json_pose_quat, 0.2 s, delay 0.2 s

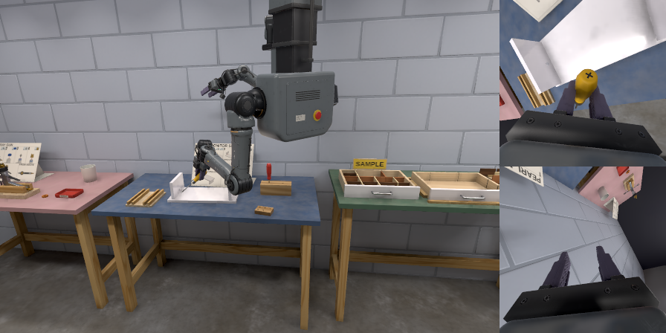R 701 97 612, 80 40 -45, -30 91 28, 50. L 482 279 179, 40 6 -91, -89 -21 -41, 28. Base. Camera -987 847 748, 81 -50 -32, -54 -84 -4
{"right": {"position": [0.701, 0.097, 0.612], "rotation": [0.486, -0.064, 0.848, 0.202], "gripper": 0.050}, "left": {"position": [0.482, 0.279, 0.179], "rotation": [0.153, -0.763, 0.611, -0.142], "gripper": 0.028}, "base": [0.000, 0.000, 0.000]}

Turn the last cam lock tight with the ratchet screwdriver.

{"right": {"position": [0.668, 0.152, 0.524], "rotation": [0.409, -0.330, 0.839, 0.139]}, "left": {"position": [0.496, 0.266, 0.182], "rotation": [0.050, -0.891, 0.429, -0.139], "gripper": 0.000}}
